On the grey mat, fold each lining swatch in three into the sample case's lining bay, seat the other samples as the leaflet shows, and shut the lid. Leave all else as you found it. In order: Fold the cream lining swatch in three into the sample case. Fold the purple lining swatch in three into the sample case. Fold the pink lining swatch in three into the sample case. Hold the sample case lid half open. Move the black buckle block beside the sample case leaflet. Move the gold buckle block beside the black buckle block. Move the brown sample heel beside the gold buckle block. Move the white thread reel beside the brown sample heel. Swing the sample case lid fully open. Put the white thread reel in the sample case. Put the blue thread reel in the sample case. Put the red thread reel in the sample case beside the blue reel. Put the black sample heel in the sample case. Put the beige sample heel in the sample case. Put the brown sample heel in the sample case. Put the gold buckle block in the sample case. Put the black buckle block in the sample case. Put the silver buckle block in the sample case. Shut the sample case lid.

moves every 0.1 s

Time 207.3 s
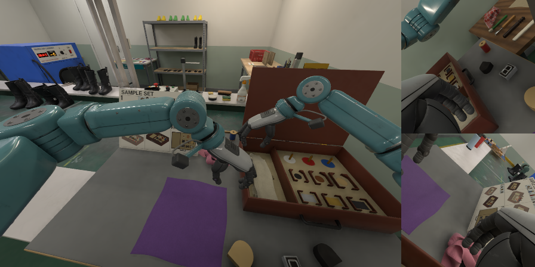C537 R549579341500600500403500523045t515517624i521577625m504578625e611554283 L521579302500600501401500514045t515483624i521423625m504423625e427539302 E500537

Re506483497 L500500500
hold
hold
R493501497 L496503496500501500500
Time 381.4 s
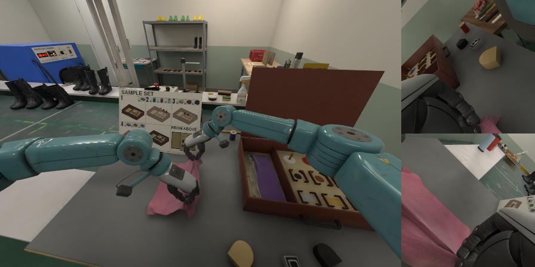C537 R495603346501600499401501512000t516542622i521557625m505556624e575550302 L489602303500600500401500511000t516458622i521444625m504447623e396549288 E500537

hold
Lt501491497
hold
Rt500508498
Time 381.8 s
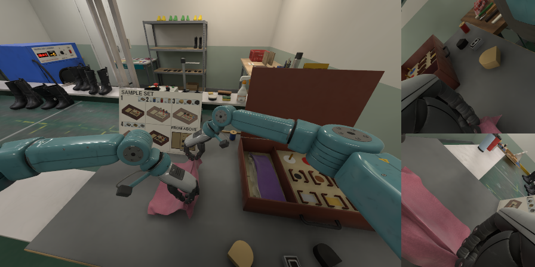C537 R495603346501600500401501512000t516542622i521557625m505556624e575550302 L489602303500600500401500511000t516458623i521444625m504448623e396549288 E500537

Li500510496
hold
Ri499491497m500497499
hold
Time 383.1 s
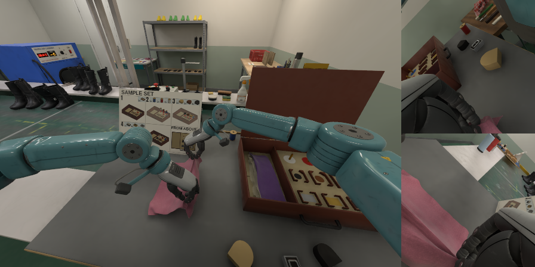C537 R495601346501600500401501512000t516541623i521556626m504555625e575549302 L489600303500600500401500511000t516458623i522445625m504448623e396549288 E500537

R500487501501501500500m500496498 L500488501
R500487501t501511496 L500487501
R501486502 L501486502e500490501
R501484502 L501485502
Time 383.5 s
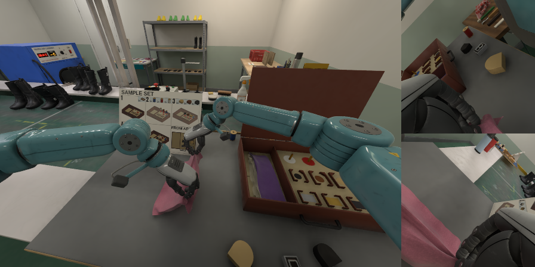C537 R495595347501600500401501513000t516541623i522555625m504554624e575545302 L489594304500600501401500511000t516458623i522445625m504448623e397546289 E500537

R501484502 L501485502499501500500
R501484502m500497499 L501484502
R501483503500501500500 L501483502
R501483503 L501483503
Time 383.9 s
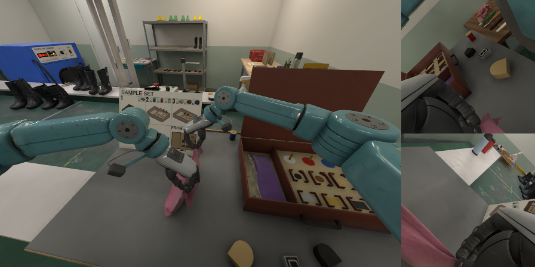C537 R496587348501600500401501514000t516541623i522555625m504554625e575542302 L489587304500600500401500512000t516458623i522445625m504448623e397542289 E500537

R501483503 L502483503
R502482503 L502483503500501500500
R502482504 L503483503
R503482504500501501500 L503483504
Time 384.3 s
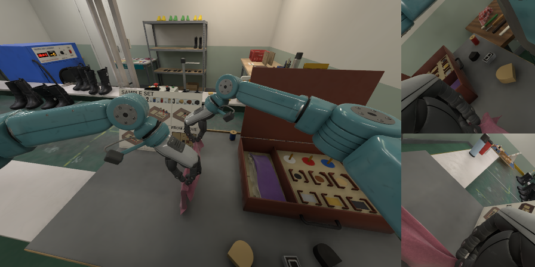C537 R497580349501600500401501514000t516541623i522555625m504554625e574539302 L490580306500600500401500513000t516458623i522445625m504448623e399539290 E500537

R503482504e499489500 L503482504
R503482505e498488499 L503482504500501500500
R503482505 L503483504
R503483505500501500500 L503483505e507489503
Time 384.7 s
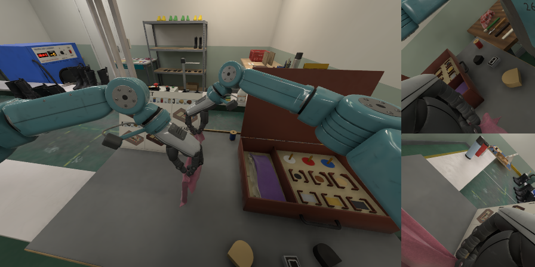C537 R498572352500600500401500515000t516541623i522555625m504554625e573534302 L492572308500600500401500514000t516458623i522445625m504448623e401536292 E500537

R503483505 L504483505e506487502
R505482505 L506483505e507491503
R507482505 L507482505500501500500e511492505
R510482507 L510481506e512490505
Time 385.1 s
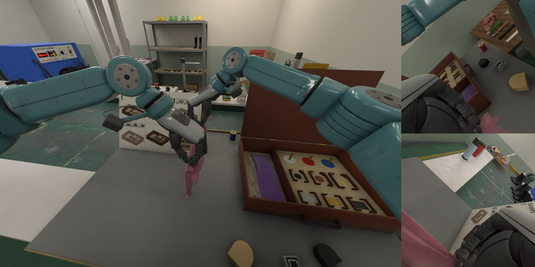C537 R500564354500600500401500516000t516541623i522555625m504554625e572530302 L494564310500600499401500515000t516458623i522445625m504448623e405531293 E500537

R514481507500501500500 L514481506
R517480507 L518481506
R520481507 L520481506
R522483507 L521483507
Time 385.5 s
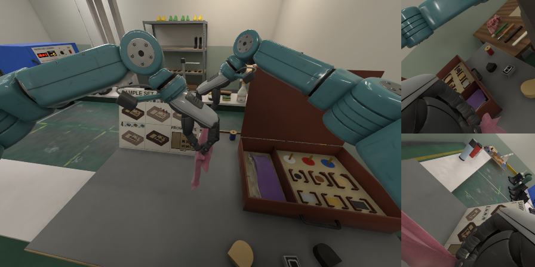C537 R508556357500600500401500517000t516541623i522555625m504554625e573527301 L502556313500600499401500515000t516458623i522445625m504448623e413527296 E500537

R523485506 L523485507500501500500
R524487506500501500500 L524487506
R525490505 L524490505
R524494504 L524494504
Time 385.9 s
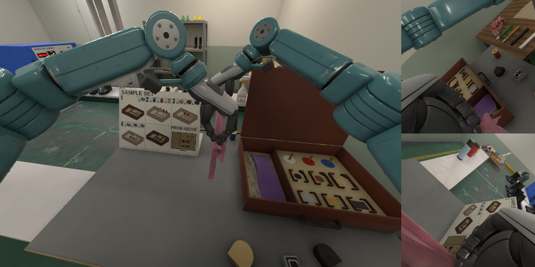C537 R519551359500600500402500518000t516541623i522555625m504554625e576525300 L512551315500600499401500516000t516458623i522445625m504448623e424523299 E500537

R523497504 L524497503e523493503
R525499504 L525499503e523494502
R528500503 L527500503e525496502
R530500502 L529500502
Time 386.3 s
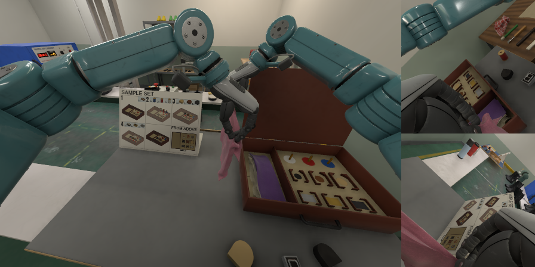C537 R530550361500600500402500518000t516541623i522555625m504554625e581525299 L524551317500600499401500516000t516458623i522445625m504448623e435521300 E500537

R531501501e515497496 L530501501
R531501501 L531501501
R531500501 L530500501
R529500501 L529500501e529494495
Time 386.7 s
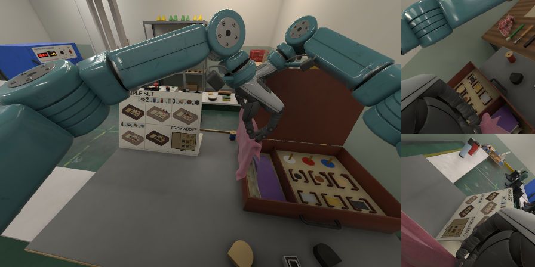C537 R543551361500600500402499518000t516541623i522555625m504554625e588525297 L537551317500600499401500516000t516458623i522445625m504448623e448521300 E500537

R527500501 L527501500e526490493
R525501500 L524501500
R522501500 L522501500
R518501500 L518500500
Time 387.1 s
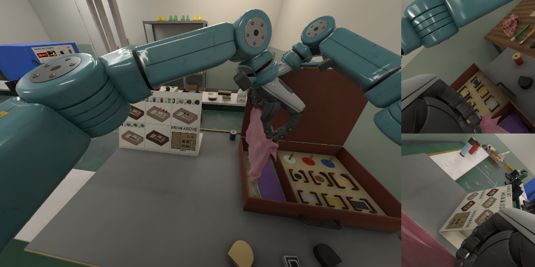C537 R554551361500600500402499518000t516541623i522555625m504554625e591525295 L547551317500600499401500516000t516458623i522445625m504448623e459518297 E500537

R514501499 L514501499
R511502499 L511502499
R509503499 L509504499
R507507499 L507507499
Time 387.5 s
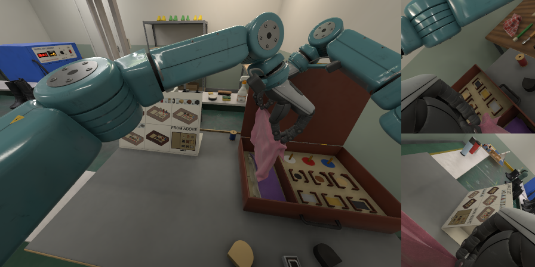C537 R558552361500600500402500518000t516541623i522555625m504554625e594526294 L552552317500600499401500516000t516458623i522445625m504448623e465519296 E500537

R506511499 L506511499
R505513500 L505513499
R504513500 L504513500
R502513499 L503513500
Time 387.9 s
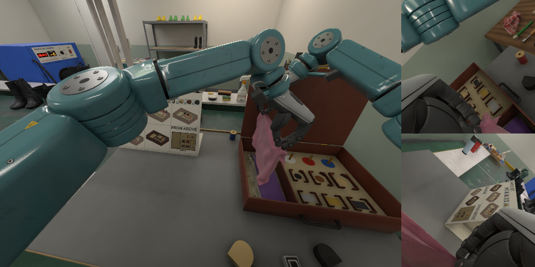C537 R560557360500600500402500518000t516541623i522555625m504554625e597529293 L554558317500600499401500516000t516458623i522445625m504448623e466522296 E500537

R502512499 L502512499
R501508500 L501508499e497500500
hold
hold
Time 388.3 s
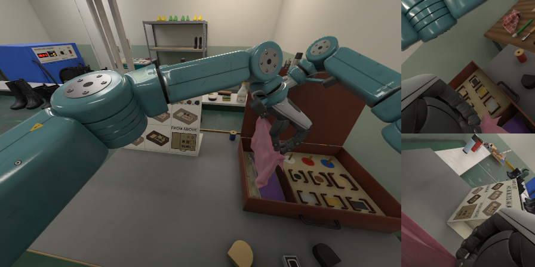C537 R561561361500600500402500518000t516541623i522555625m504554625e598532293 L554561316500600499401500516000t516458623i522445625m504448623e466523297 E500537

hold
hold
hold
hold
R500499500
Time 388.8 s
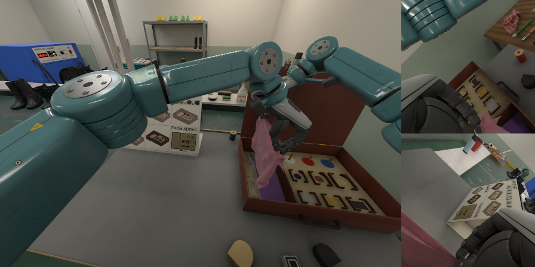C537 R561561360500600500402500518000t516541623i522555625m504554625e598532293 L554561317500600499401500516000t516458623i522445625m504448623e466523297 E500537

L500500500
hold
hold
R500503500 L500503500
R500506500 L500506500
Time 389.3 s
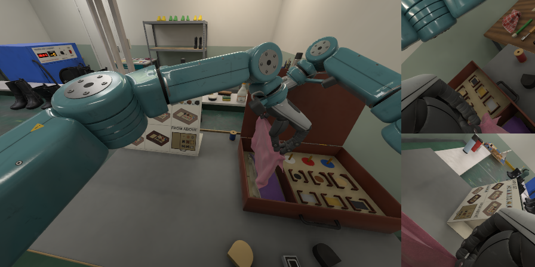C537 R561561360500600500402500518000t516541623i522555625m504554625e598532293 L554562316500600499401500516000t516458623i522445625m504448623e466524297 E500537

R501508500 L500508500
R501509500 L500508500
R500510500 L500509500
R500510500 L500510500
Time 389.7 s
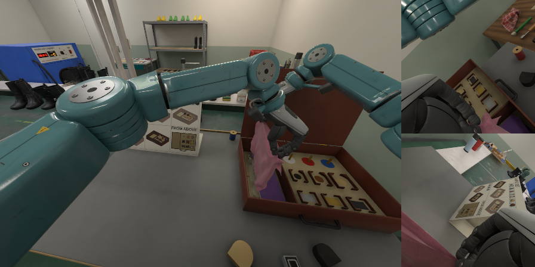C537 R561565360500600500402500518000t516541623i522555625m504554625e599534293 L554566316500600499401500516000t516458623i522445625m504448623e465526298 E500537

R501510500 L501510500501500500500
R501510500 L501510500
R501511500 L501510499
R501511500 L501510499
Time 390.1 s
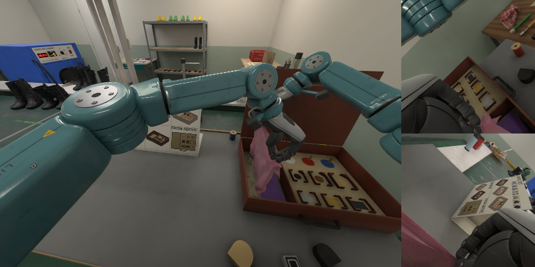C537 R561570360500600500402500518000t516541623i522555625m504554625e600536292 L554570316500600500401500516000t516458623i522445625m504448623e465528298 E500537

R502510500500500499500 L501510500
R502510500 L502510500500500499500
R503510500499500499500e501500500 L503510499500500498500
R505509500499500498500 L504509499500500498500
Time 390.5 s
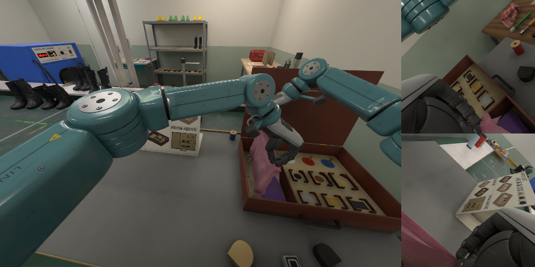C537 R562574360502600499402502518000t516541623i522555625m504554625e601537292 L555574316502600500401502516000t516458623i522445625m504448623e464530299 E500537

R507508499500500497500 L506509499500500498500
R509508498500500498500 L509508498499501498500
R510509498499500498500 L511508498499500497500
R511509499499500497500 L511508499500500497500e506503498
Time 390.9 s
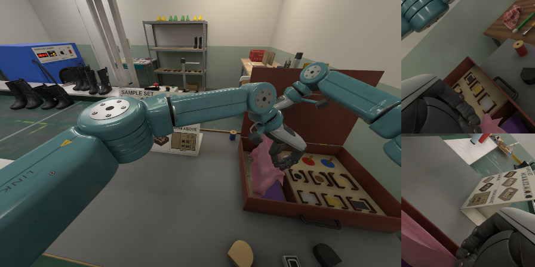C537 R566577360505600499402505518000t516541623i522555625m504554625e602538291 L560577315505600499401505516000t516458623i522445625m504448623e466534298 E500537

R511509499 L511509499500500498500e508504497
R511508498500500498500 L511508498500500498500
R511509498500500497500 L511509498499500497500
R509509499499500497500 L509509498499500497500
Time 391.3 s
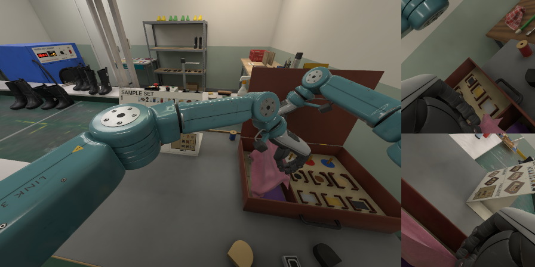C537 R571581359509600499402509518000t516541623i522555625m504554625e604539290 L564581315509600498402509516000t516458623i522445625m504448623e470536297 E500537

R508509499499500497500 L508510499500500497500
R508509499500500497500 L508510499500500497500
R509509499500500497500 L509510499500500497500
R509509499499500497500 L509509499500500497500
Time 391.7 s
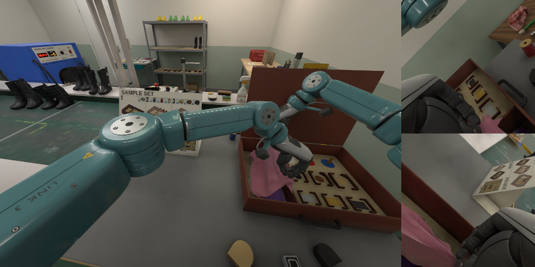C537 R575585358513599498402513517000t516541623i522555625m504554625e605541290 L568585314513599498402513516000t516458623i522445625m504448623e472540297 E500537

R508509499499500497500 L507509499499500497500
R507509499500500497500 L507508499499500497500
R507509499500500497500 L507508499500500497500
R507508499 L507508499500500498500
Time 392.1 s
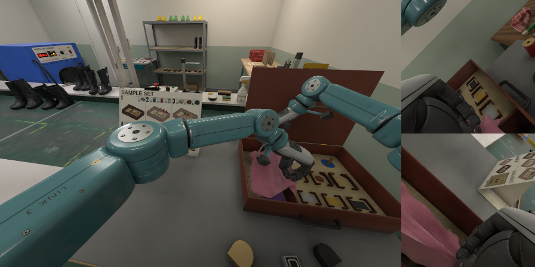C537 R578589358517598497403518517000t516541623i522555625m504554625e605542290 L571589314517598498403517516000t516458623i522445625m504448623e474544296 E500537

R506507499499500498500 L506508499500500498500
R505507499499500498500 L506507499500500498500
R504506499500500498500 L505506499500500498500
R505505500500500498500 L504505499
